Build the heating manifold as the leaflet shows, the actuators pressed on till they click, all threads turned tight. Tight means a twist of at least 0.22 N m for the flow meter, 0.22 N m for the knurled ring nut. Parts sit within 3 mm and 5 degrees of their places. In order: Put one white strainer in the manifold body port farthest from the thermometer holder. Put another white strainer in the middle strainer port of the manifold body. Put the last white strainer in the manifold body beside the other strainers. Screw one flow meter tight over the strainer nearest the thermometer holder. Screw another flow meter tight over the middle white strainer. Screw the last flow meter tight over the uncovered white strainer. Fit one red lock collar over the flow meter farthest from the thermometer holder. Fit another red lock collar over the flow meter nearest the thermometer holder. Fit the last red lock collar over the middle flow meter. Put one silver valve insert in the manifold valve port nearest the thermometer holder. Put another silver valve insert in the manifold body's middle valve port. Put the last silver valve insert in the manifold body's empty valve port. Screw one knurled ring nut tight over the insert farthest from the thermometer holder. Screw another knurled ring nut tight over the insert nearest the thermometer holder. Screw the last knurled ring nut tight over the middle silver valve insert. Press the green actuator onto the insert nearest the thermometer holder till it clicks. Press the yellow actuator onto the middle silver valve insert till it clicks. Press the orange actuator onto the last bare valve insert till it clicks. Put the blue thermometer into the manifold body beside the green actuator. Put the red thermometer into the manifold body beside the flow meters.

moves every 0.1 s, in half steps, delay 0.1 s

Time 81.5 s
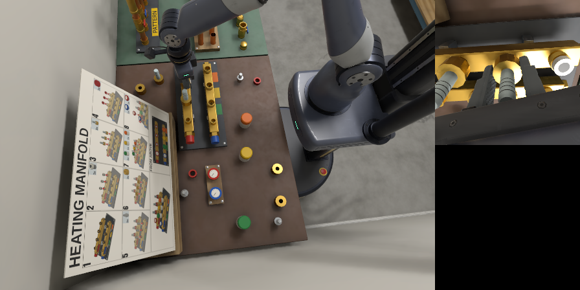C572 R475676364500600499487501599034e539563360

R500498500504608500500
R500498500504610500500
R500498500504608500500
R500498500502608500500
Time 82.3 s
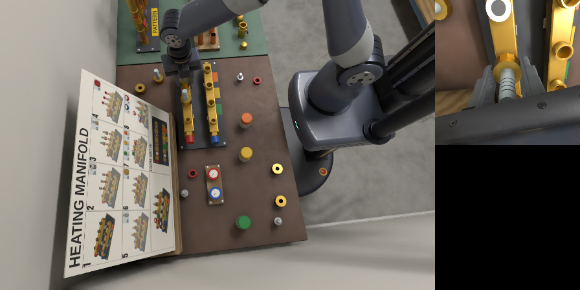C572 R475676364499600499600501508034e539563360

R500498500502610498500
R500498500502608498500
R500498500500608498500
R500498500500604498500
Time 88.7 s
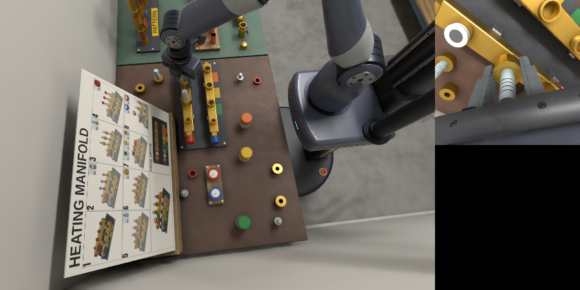C572 R475677364500600500581500442034e539563360

R500498500500542498500
R500498500500524500500
hold
hold
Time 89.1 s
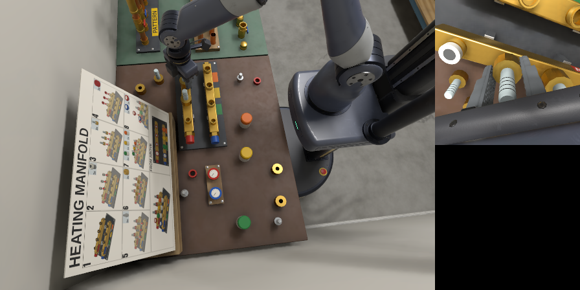C572 R475677363500600500566500425035e539563359

R502498500500504500512
hold
hold
hold
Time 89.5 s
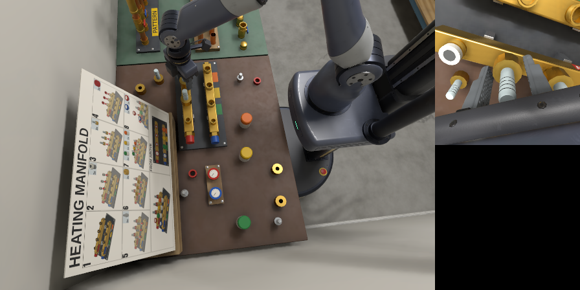C572 R475677363500600500565500424047e539563359

hold
hold
R502484502
R500462502500498500500
R498430502500482500500
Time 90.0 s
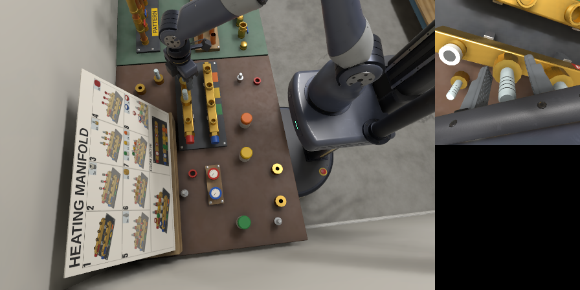C572 R475674364500600500564500424047e540562359

R496410504500462500500
R488410509498448500500
R477432515498442500507
R461472526500434500500
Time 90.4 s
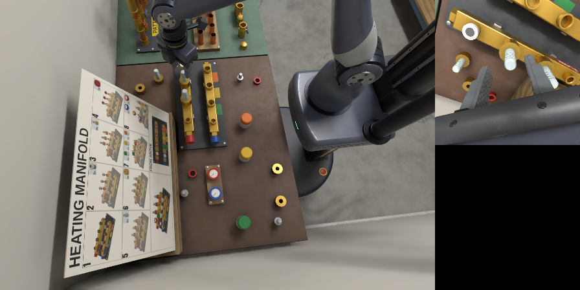C572 R472657365500600499584500446047e546558360

R450514533500430500500
R440540537500422500500
R438550539498414500500
R438558541498412500500
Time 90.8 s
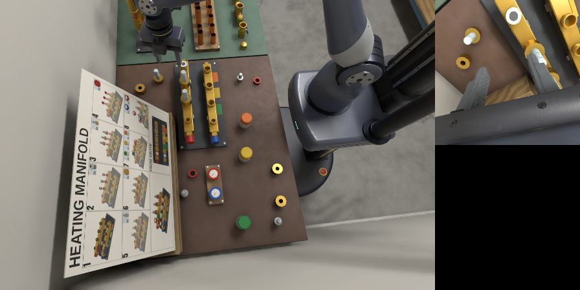C572 R461660372500600500600500498054e535567364

R438566539500414502500
R448568533500430502500
R461564524500450502500
R477550515500472502500
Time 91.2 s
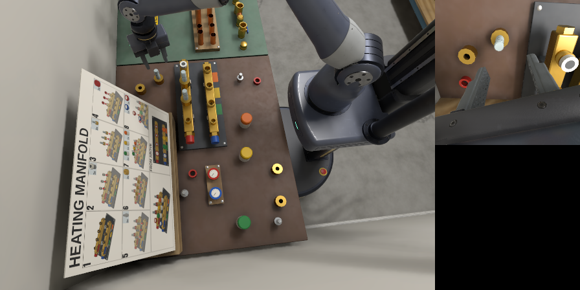C572 R448675379501600500585500552054e523582368

R492532506
R500514502
R502502500500500500500
R502498500
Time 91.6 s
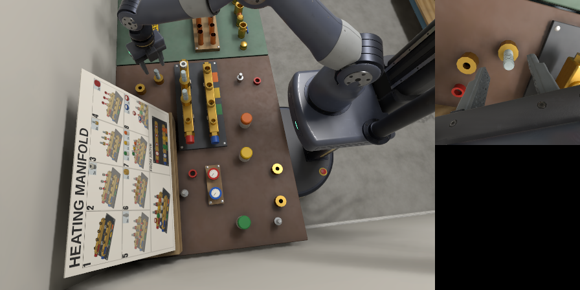C572 R446681381500600500581500559054e521585369

hold
R502502500500498500500
R504512498500488500500
R506528496500476500500
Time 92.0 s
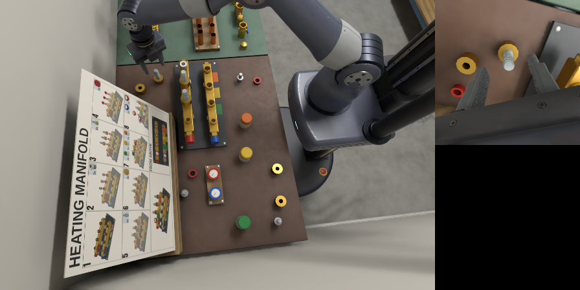C572 R446682381500600500578500562054e521586369

R506546496500470500500
R504560496500472500500
R504556498500484502500
R504544500500494502500
